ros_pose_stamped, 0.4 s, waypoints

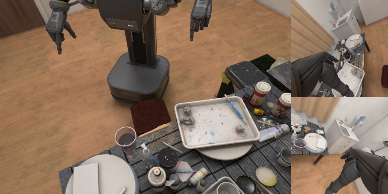R 558 2 426, 0 0 -100, 100 0 0, 61, tips 13 -11 103, 13 89 104, 5 36 63, -9 33 57, -18 33 51. L 373 446 432, 0 0 -100, -100 0 0, 60, tips 13 11 103, 13 -88 104, 5 -36 63, -8 -34 55, -18 -32 50. Camera 1023 529 859, -56 -27 -78, -35 93 -8
right_pose: {position: {x: 0.5584, y: 0.0022, z: 0.4265}, orientation: {x: -0.707, y: -0.707, z: 0.001, w: 0.000}}
right_gripper: {position: 0.0606}
right_thumb: {thumb_x: 0.0127, thumb_y: -0.0106, thumb_z: 0.1032}
right_index: {index_x: 0.0129, index_y: 0.0888, index_z: 0.1039}
right_middle: {middle_x: 0.0049, middle_y: 0.0364, middle_z: 0.0631}
right_ring: {ring_x: -0.0086, ring_y: 0.0332, ring_z: 0.0571}
right_little: {little_x: -0.0177, little_y: 0.0326, little_z: 0.0515}
left_pose: {position: {x: 0.3726, y: 0.4456, z: 0.4317}, orientation: {x: 0.706, y: -0.708, z: 0.000, w: 0.000}}
left_gripper: {position: 0.0604}
left_thumb: {thumb_x: 0.0127, thumb_y: 0.0106, thumb_z: 0.1032}
left_index: {index_x: 0.0131, index_y: -0.0884, index_z: 0.1041}
left_middle: {middle_x: 0.0051, middle_y: -0.0364, middle_z: 0.0626}
left_ring: {ring_x: -0.0085, ring_y: -0.0339, ring_z: 0.0552}
left_little: {little_x: -0.0182, little_y: -0.0324, little_z: 0.0502}

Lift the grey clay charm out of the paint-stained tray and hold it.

right_pose: {position: {x: 0.5584, y: 0.0023, z: 0.4264}, orientation: {x: -0.707, y: -0.707, z: 0.000, w: 0.000}}
right_gripper: {position: 0.0608}
right_thumb: {thumb_x: 0.0125, thumb_y: -0.0103, thumb_z: 0.1033}
right_index: {index_x: 0.0128, index_y: 0.0889, index_z: 0.1042}
right_middle: {middle_x: 0.0048, middle_y: 0.0363, middle_z: 0.0629}
right_ring: {ring_x: -0.0086, ring_y: 0.0331, ring_z: 0.0561}
right_little: {little_x: -0.0176, little_y: 0.0326, little_z: 0.0506}
left_pose: {position: {x: 0.4622, y: 0.5294, z: 0.3797}, orientation: {x: 0.651, y: -0.749, z: -0.013, w: -0.121}}
left_gripper: {position: 0.0606}
left_thumb: {thumb_x: 0.0126, thumb_y: 0.0104, thumb_z: 0.1033}
left_index: {index_x: 0.0133, index_y: -0.0891, index_z: 0.1042}
left_middle: {middle_x: 0.0049, middle_y: -0.0363, middle_z: 0.0629}
left_ring: {ring_x: -0.0085, ring_y: -0.0340, ring_z: 0.0551}
left_little: {little_x: -0.0180, little_y: -0.0323, little_z: 0.0502}
